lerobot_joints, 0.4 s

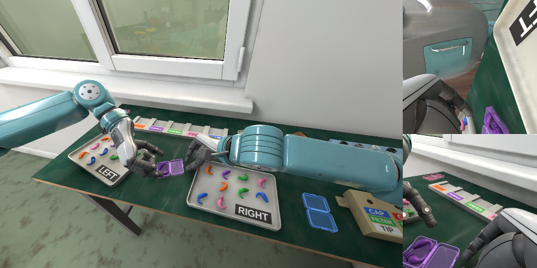R joints 103 21 -84 115 52 -55 89, 515 112 19, -23 53 -82, 92 40 0, 5, tips 14 32 125, 15 61 126, 7 43 74. L joints 91 66 -64 111 136 -80 -131, 483 185 38, 27 -64 -72, 92 40 -1, 34, tips 15 -13 125, 15 -81 126, 7 -44 75. Torso joints 47. Base. Camera 283 19 357, 72 17 -67, 23 -97 0
{"right_j1.pos": 103.4, "right_j2.pos": 21.0, "right_j3.pos": -84.3, "right_j4.pos": 114.8, "right_j5.pos": 52.0, "right_j6.pos": -55.0, "right_j7.pos": 89.1, "right_grip.pos": 5, "right_thumb_x.pos": 14.3, "right_thumb_y.pos": 32.0, "right_thumb_z.pos": 124.9, "right_index_x.pos": 15.3, "right_index_y.pos": 61.3, "right_index_z.pos": 125.8, "right_middle_x.pos": 6.7, "right_middle_y.pos": 43.1, "right_middle_z.pos": 73.9, "left_j1.pos": 91.1, "left_j2.pos": 66.2, "left_j3.pos": -63.6, "left_j4.pos": 111.1, "left_j5.pos": 135.5, "left_j6.pos": -79.8, "left_j7.pos": -130.8, "left_grip.pos": 36, "left_thumb_x.pos": 14.9, "left_thumb_y.pos": -13.3, "left_thumb_z.pos": 124.6, "left_index_x.pos": 14.9, "left_index_y.pos": -80.7, "left_index_z.pos": 125.6, "left_middle_x.pos": 6.7, "left_middle_y.pos": -43.9, "left_middle_z.pos": 74.6, "t1.pos": 47.2, "forward.pos": 0.0, "left.pos": 0.0, "turn_left.pos": 0.0}

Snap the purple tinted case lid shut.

{"right_j1.pos": 103.6, "right_j2.pos": 21.7, "right_j3.pos": -84.4, "right_j4.pos": 113.9, "right_j5.pos": 54.2, "right_j6.pos": -53.4, "right_j7.pos": 86.2, "right_grip.pos": 5, "right_thumb_x.pos": 14.3, "right_thumb_y.pos": 31.5, "right_thumb_z.pos": 124.7, "right_index_x.pos": 15.1, "right_index_y.pos": 61.2, "right_index_z.pos": 125.7, "right_middle_x.pos": 6.6, "right_middle_y.pos": 43.1, "right_middle_z.pos": 74.0, "left_j1.pos": 90.3, "left_j2.pos": 67.5, "left_j3.pos": -63.5, "left_j4.pos": 111.9, "left_j5.pos": 135.4, "left_j6.pos": -78.6, "left_j7.pos": -130.9, "left_grip.pos": 42, "left_thumb_x.pos": 15.0, "left_thumb_y.pos": -9.1, "left_thumb_z.pos": 124.4, "left_index_x.pos": 14.8, "left_index_y.pos": -84.3, "left_index_z.pos": 125.3, "left_middle_x.pos": 6.6, "left_middle_y.pos": -43.9, "left_middle_z.pos": 74.7, "t1.pos": 47.2, "forward.pos": 0.0, "left.pos": 0.0, "turn_left.pos": 0.0}
